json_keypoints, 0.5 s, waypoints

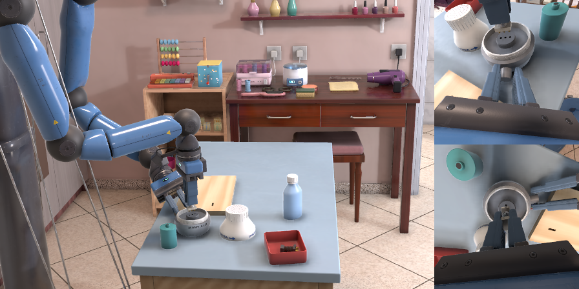R 432 -16 98, 0 -1 -100, -54 84 0, 12. L 391 41 33, 60 -62 -50, -80 -50 -35, 23. Base. Camera 876 -1604 830, -21 92 -33, 98 21 -4
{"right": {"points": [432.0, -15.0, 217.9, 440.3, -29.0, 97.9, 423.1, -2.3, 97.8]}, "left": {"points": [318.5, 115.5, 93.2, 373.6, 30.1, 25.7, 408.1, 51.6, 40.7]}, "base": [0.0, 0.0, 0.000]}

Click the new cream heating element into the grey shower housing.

{"right": {"points": [432.0, -15.0, 203.9, 437.1, -24.0, 83.9, 426.3, -7.2, 83.9]}, "left": {"points": [318.1, 115.7, 92.0, 373.2, 29.7, 25.4, 407.8, 51.2, 40.3]}, "base": [0.1, 0.1, 0.000]}
